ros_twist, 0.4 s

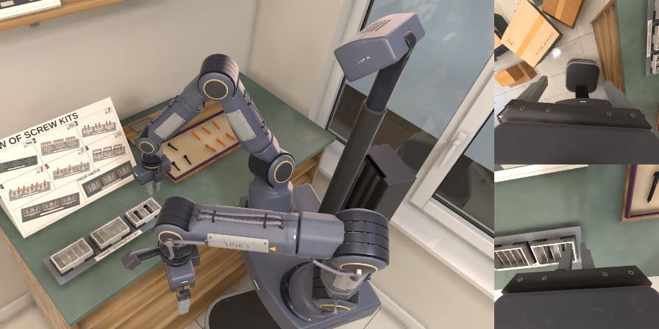R 391 -353 81, 0 0 -100, -93 -38 -1, 15. L 429 118 319, 0 0 -100, 0 -100 0, 110. Base. Camera 535 535 1135, -33 -62 -71, -93 34 13

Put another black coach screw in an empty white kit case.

right_twist: {linear: {x: -0.173, y: -0.170, z: 0.001}, angular: {x: 0.00, y: 0.01, z: -0.13}}
right_gripper: {position: 0.015}
left_twist: {linear: {x: 0.000, y: -0.001, z: 0.000}, angular: {x: 0.00, y: 0.00, z: 0.00}}
left_gripper: {position: 0.110}
cmd_vel: {linear: {x: 0.000, y: 0.000}, angular: {z: 0.000}}
